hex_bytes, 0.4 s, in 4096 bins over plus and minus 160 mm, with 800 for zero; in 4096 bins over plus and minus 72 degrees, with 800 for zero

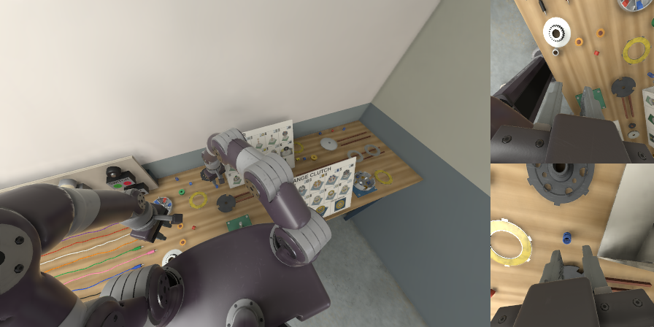R -151 829 462, 0 100 -1, 76 0 65, 30. L -267 596 145, 0 100 -1, 20 1 98, 29. Base. Camera 1755, 0 82 57, 100 0 0

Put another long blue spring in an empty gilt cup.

8187C08DD7FB805800AE4800800800800800800B04800800800
